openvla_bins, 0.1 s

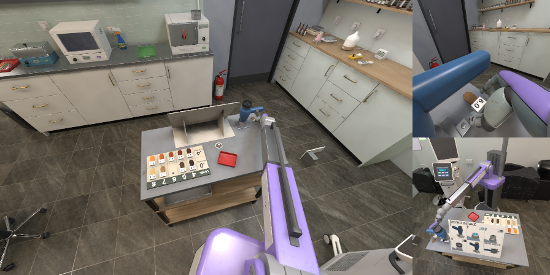R 373 -134 1142, -40 10 91, 79 -46 40, 26, tips 15 16 122, 15 78 123, 6 36 86, -8 31 79, -18 32 70. Base. Head 20 50. Camera 818, 0 -64 -77

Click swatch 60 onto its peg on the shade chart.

128 129 130 128 128 128 72 128 128 128 128 128 128 128 128 128 128 128 128 128 128 128 128 128 128 128 128
